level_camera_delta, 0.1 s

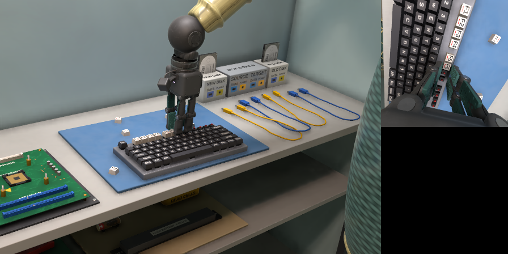R 18 560 1192, 0 100 0, -58 0 81, 21. Base. Camera 616, 4 43 90, 100 -8 0

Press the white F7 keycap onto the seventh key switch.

R498490506500507500500 B500500500
